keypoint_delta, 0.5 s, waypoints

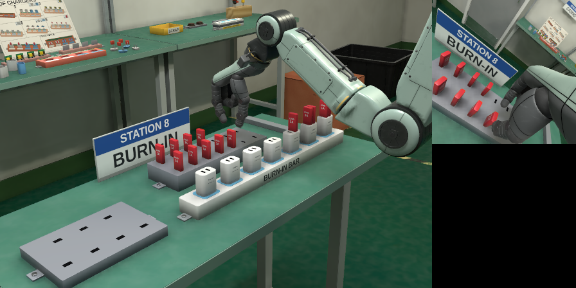R 25 424 1212, 1 100 0, -72 1 69, 18, tips 20 30 149, 20 81 150, 8 53 89, -13 48 79. Camera 540, -1 38 93, 100 3 0

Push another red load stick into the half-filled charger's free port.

R500541500502500497495499503t500500500i500501500m500499501r500500500
